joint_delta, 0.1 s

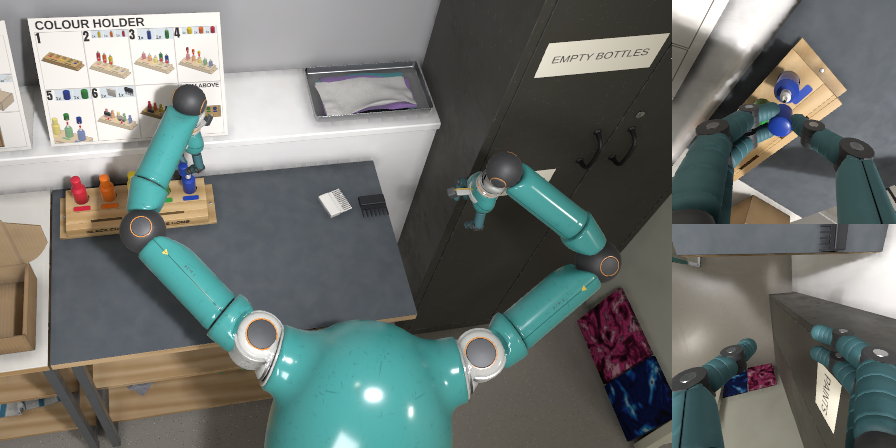R joints 141 85 -58 113 114 -107 53, 451 -220 222, 25 6 -97, 94 22 25, 53, tips 0 -36 145, 12 34 147, -12 34 147. L joints 132 87 -75 74 -85 111 -109, 565 446 141, 0 11 -99, -59 -80 -9, 10, tips 0 13 144, 12 -12 146, -12 -15 146. Torso joints 271. Base. Camera -494 200 1526, 56 -8 -83, 3 -99 11

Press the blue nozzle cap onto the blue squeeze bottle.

R500500500500500500500501t500501500i500500500m500500500 L499491500493498499501490t500475486i500519492m500523490 B500500500
